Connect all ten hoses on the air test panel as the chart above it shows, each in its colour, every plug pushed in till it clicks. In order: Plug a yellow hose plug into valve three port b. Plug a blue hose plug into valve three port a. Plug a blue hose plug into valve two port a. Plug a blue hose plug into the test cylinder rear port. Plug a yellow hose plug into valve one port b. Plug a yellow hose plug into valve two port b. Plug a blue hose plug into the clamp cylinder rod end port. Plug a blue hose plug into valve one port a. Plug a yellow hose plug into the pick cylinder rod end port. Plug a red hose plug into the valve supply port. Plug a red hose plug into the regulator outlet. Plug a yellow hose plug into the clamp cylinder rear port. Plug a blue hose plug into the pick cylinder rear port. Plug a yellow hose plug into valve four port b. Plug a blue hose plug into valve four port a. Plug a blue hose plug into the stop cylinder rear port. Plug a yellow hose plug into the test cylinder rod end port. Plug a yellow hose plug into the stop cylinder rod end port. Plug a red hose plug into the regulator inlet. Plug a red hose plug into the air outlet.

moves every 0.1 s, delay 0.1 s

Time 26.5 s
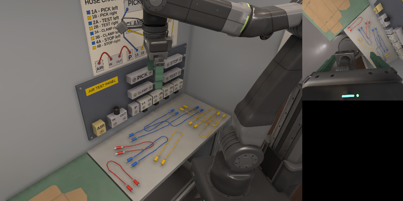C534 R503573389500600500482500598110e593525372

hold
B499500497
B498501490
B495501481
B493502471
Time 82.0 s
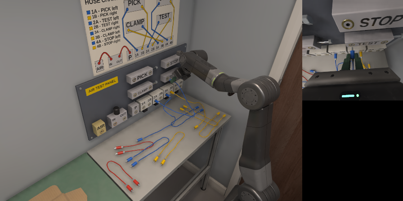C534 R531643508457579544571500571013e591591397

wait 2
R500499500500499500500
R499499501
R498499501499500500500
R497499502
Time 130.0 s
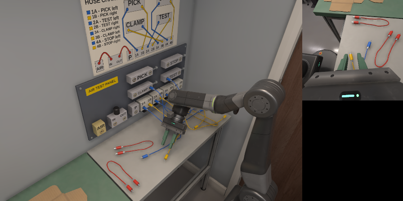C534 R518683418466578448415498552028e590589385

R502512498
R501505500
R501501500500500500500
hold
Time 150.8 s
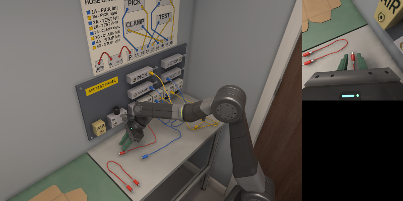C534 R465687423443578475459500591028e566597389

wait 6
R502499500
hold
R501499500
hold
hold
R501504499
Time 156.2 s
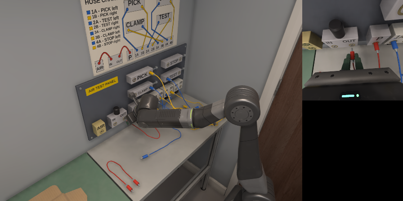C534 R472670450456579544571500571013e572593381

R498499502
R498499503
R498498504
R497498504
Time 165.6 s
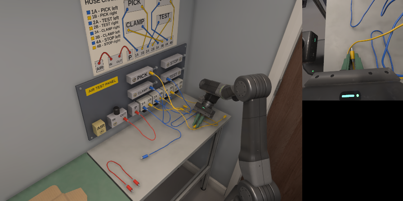C534 R564697472454579459433500575013e597599418

hold
hold
R500494499
R500486499500501499500
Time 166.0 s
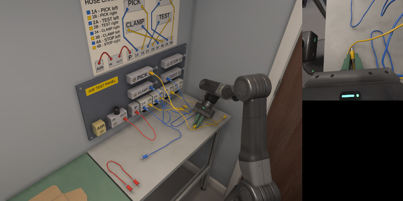C534 R564697472454579459433500575013e597599418

R501471499500504500500
R502458498500507500500
R506449495500511500500
R507444493500514500500
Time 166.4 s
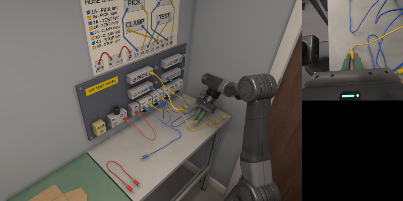C534 R564686472452579462438500578013e599596411

R505444489500515500500
R498448484500516500500
R485454478500518501500
R473460474500519501500
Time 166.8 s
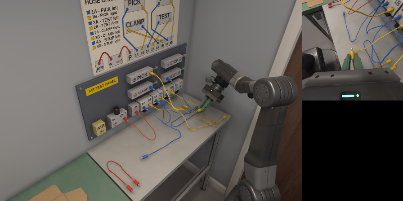C534 R566665468446579472455500589013e604589393

R465465472500520500500
R460469471500521500500
R458473471500521500500
R458475471500521501500
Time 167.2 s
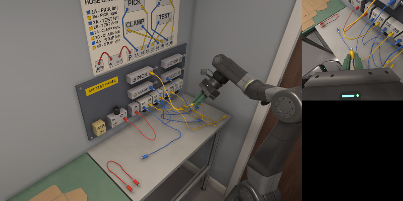C534 R551646456439579492487500599013e609586370

R458477474500521501500
R458478477500520501500
R457479480500519500500
R456480485500519500500
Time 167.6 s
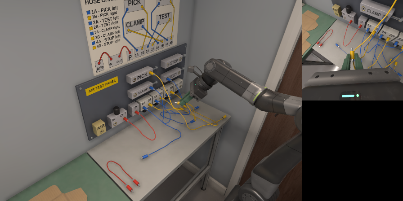C534 R533636444440579512519500598013e618587358

R453481494500519501500
R451484504500518501500
R452491518500518501500
R456499531500517501500
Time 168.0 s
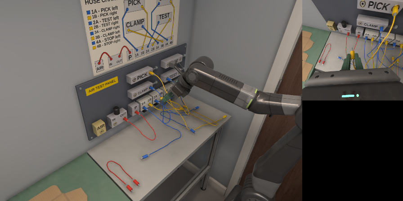C534 R512628441446579528546499589013e614586365

R460511538500516501500
R464522538500515501500
R470529531501511500500
R478531523501507500500
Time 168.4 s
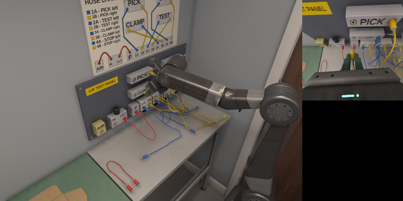C534 R494632456454579540566500575013e594587376

R487524515
R494515509500501501500
R498507503
hold
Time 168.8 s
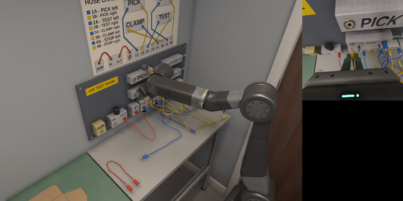C534 R487642464456579544571500571013e585590381

hold
R501499500
R501499500
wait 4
R502499500
hold
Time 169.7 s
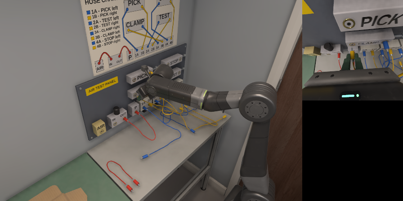C534 R486643464456579544571500571013e584590381

hold
hold
R500499501
R499499503
R498499504500501499500
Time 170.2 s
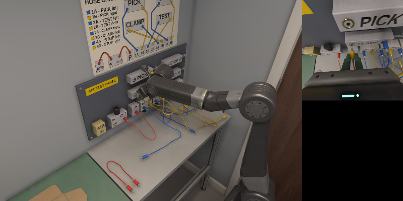C534 R487643464456579544571500571013e584590381

R497499504
R496500503500500500500
R497499503
R497499504
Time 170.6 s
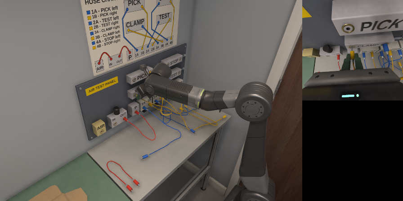C534 R485643466457579544571499570013e582591383

R497499504
R497500504
R496500505
R496500505
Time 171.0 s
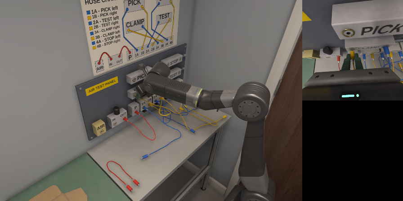C534 R484643467457579544571500570013e580591384

R495500506
R494500507
R494500507
R493500508
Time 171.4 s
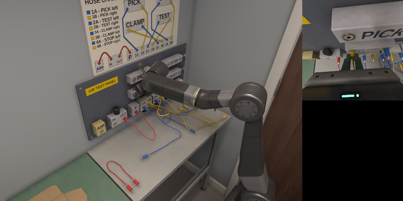C534 R482643469458580543571500570013e578592385

R500500501501500501500
hold
hold
hold
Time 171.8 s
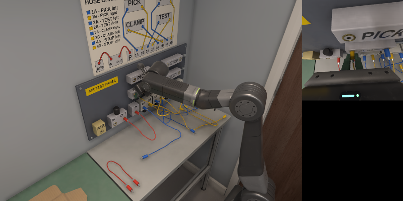C534 R482643469457579543571500570013e579592385

hold
hold
R501499500500500500500
hold
hold
hold
R501500500500500500516
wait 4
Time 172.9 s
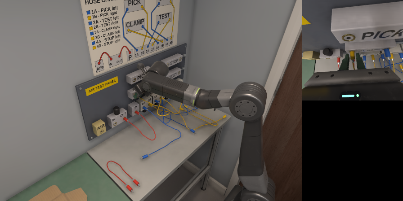C534 R482643469457580543571500571029e579592385

hold
R502498498
R505494495501500501500
R511489489501499501500
R519483479501494500500
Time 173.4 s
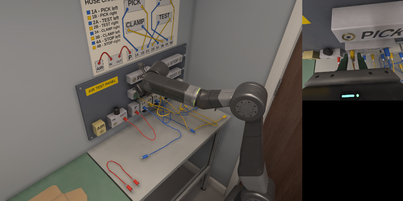C534 R483642468457579543571500570029e580591384

R524482470500488500500
R522491459500480500500
R517503451500475500500
R510514449500471500500
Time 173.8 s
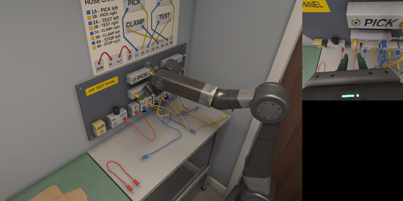C534 R492636455450579535557499582029e593587377

R504522451499469500500
R500529455499468500500
R499534458499468500500
R498539462499468500500
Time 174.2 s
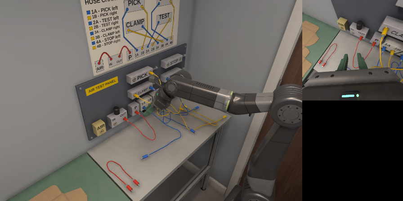C534 R494646434439579510515499599029e602586371

R498545468499469500500
R499552476499471500500
R500555484500475501500
R500553492500483500500
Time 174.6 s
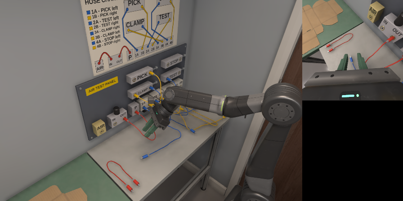C534 R493665419441578481469500595029e596587375

R501547497500491500500
R501534499
R501520500
R501509500
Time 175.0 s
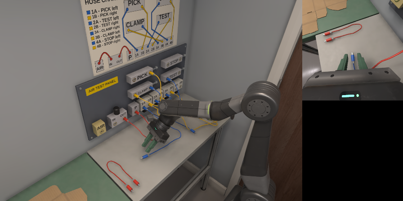C534 R493685417444578471453499588029e586589382

hold
hold
hold
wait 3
R501503499500498499500
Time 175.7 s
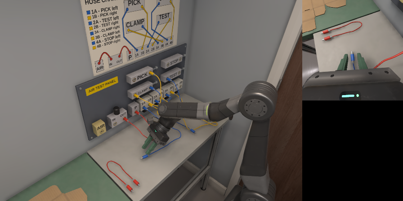C534 R493688417444578471454500589029e585590383

R501509499500496499500
R501516499500496499500
R501520500500497499500
R501518500
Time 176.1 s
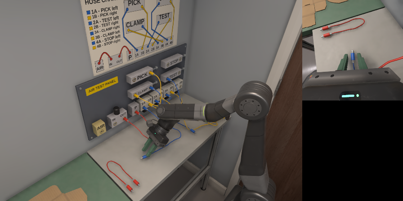C534 R493693417447579469449500586029e582591385

R501512500
R501505499
hold
hold
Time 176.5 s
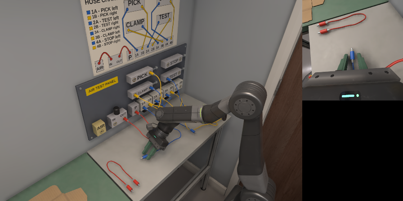C534 R493697417448579468449500586029e579592387

R501500499500500500471
hold
hold
hold
hold
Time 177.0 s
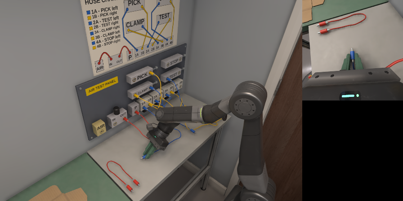C534 R494697417447579468449500586013e579592387

hold
R500493500
R500484500
R501469500
R501455500500501500500
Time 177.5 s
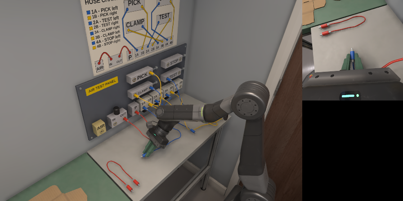C534 R493693417448579468449501586013e581591386

R501445504500506500500
R501441509500513500500
R503442514500520501500
R503445519500525501500
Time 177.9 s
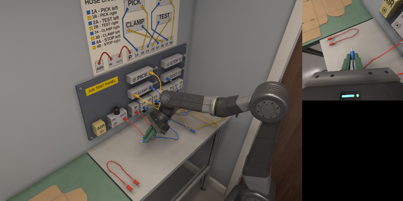C534 R494669420444579476461500592013e592588379

R504449524500527500500
R504452526500529500500
R504454528500530500500
R504456530500530500500
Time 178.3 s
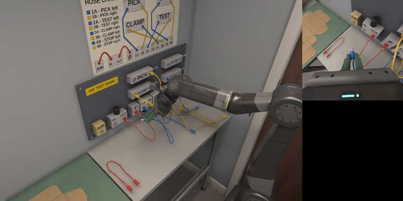C534 R496646431439579501503501600013e602586372

R503457533500530500500
R501458535500530500500
R496461538500528500500
R491466541501526501500
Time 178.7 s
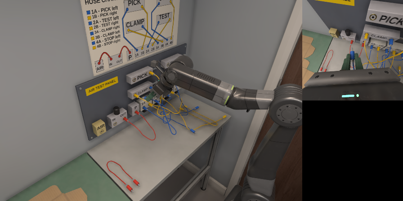C534 R496627446446579527546501589013e602586372

R483479539501522500500
R479492534500516500500
R481500524500509500500
R487502515
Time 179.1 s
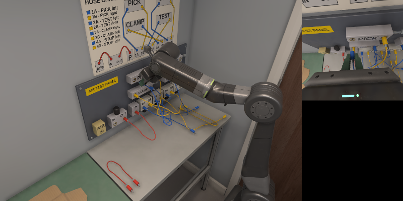C534 R489620462456580542570501572013e587589380

R494501506501501501500
hold
R501499499
hold
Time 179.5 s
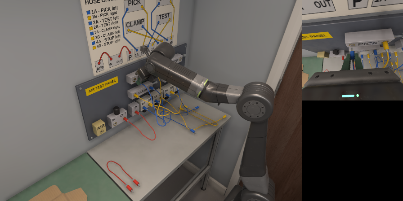C534 R486620464456579543571500570013e583590382

hold
hold
hold
hold
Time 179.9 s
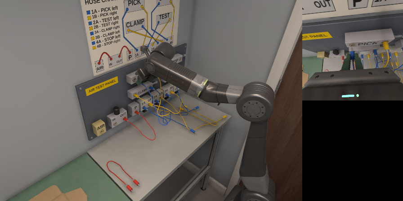C534 R486620464456579543571501570013e583590382

hold
hold
R501499500
R500499502499500499500
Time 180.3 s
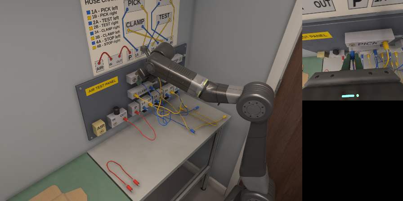C534 R486620464456579543571501570013e583590382

R498499503
R497499503500500499500
R498499503
R498499503
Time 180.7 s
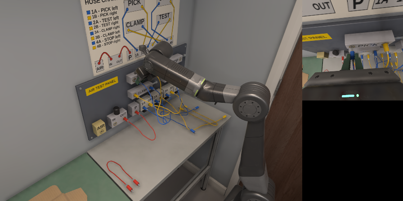C534 R485620466458580543571500570013e581591384

R497499503
R497499503
R497500503
R497500504
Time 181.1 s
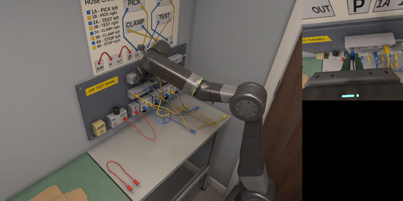C534 R484620467458580543571500570013e579592385

R496500504
R496500504
R495500505
R494500506
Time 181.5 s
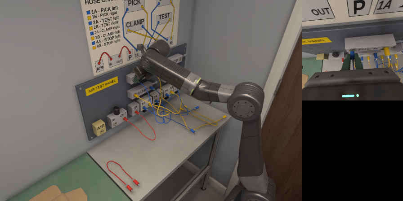C534 R483620468458580542571500570013e577593386

R494500506
R494500506
R500500501500500500500
R500500501501500501500
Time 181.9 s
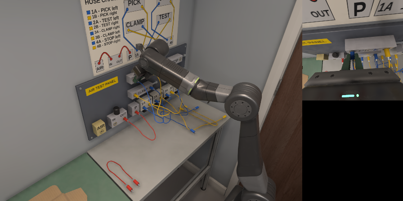C534 R482620469459581542571500570013e575593387

hold
R499500501
hold
hold
R501500500500500500500
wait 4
R501499500
hold
hold
hold
